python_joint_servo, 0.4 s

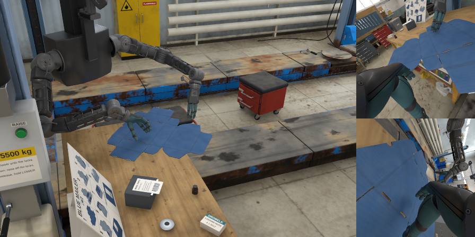R joints 34 29 -53 110 53 -61 -64, 482 15 866, 56 11 -82, -31 95 -9, 92, tips 15 -6 124, 21 101 125, 4 100 125, -12 101 122. L joints 8 65 -13 97 89 -68 -38, 470 403 851, -15 0 -99, -67 73 10, 96, tips 15 12 123, 21 -106 124, 4 -106 125, -13 -107 122. Torso joints 336. Base. Camera 1708 -960 1879, -60 62 -51, 71 70 1
right.servo_j([0.588, 0.503, -0.929, 1.922, 0.925, -1.065, -1.115])
right.gripper.move(0.092)
right.move_thumb(0.015, -0.006, 0.124)
right.move_index(0.021, 0.101, 0.125)
right.move_middle(0.004, 0.100, 0.125)
right.move_ring(-0.012, 0.101, 0.122)
left.servo_j([0.145, 1.130, -0.233, 1.698, 1.547, -1.179, -0.659])
left.gripper.move(0.096)
left.move_thumb(0.015, 0.012, 0.123)
left.move_index(0.021, -0.106, 0.124)
left.move_middle(0.004, -0.106, 0.125)
left.move_ring(-0.013, -0.107, 0.122)
torso.move(0.336)
base.move(0.000, 0.000, 0.000)

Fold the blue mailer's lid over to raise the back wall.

right.servo_j([0.368, 0.595, -0.963, 2.188, 0.676, -0.942, -0.957])
right.move_thumb(0.015, -0.007, 0.124)
right.move_index(0.020, 0.101, 0.126)
right.move_ring(-0.012, 0.102, 0.122)
left.servo_j([0.213, 1.010, -0.250, 1.473, 1.682, -1.264, -0.617])
left.move_index(0.021, -0.105, 0.125)
left.move_middle(0.004, -0.107, 0.125)
